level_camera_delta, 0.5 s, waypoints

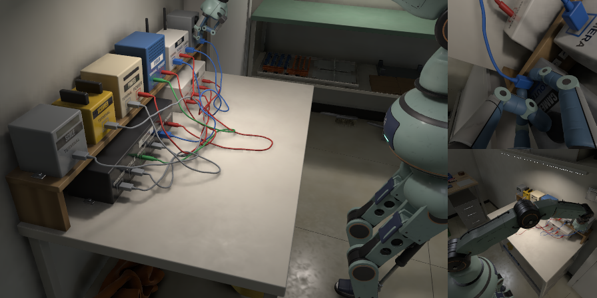R -59 416 1368, -38 93 3, -91 -38 19, 31, tips 0 26 91, 23 7 147, -18 10 149. Base. Camera 565, 2 54 84, 100 -4 0

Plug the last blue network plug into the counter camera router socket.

R510501498502503496507t500498531i500500500m489500496 B500500500
